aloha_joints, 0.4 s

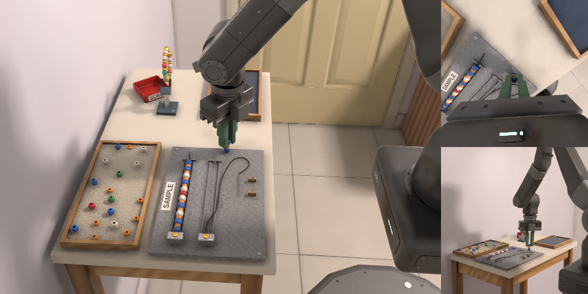R joints 10 44 99 0 37 31, 482 -139 35, 0 0 -100, -65 -76 0, 13. Torso joints 484. Base. Camera 443 575 637, 6 -75 -66, -100 -7 0
[0.172, 0.770, 1.731, 0.007, 0.641, 0.535, 0.11, 0.484, 0.000, 0.000, 0.000]

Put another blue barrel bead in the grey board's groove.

[0.168, 0.775, 1.741, -0.004, 0.617, 0.551, 0.25, 0.484, 0.000, 0.000, 0.000]
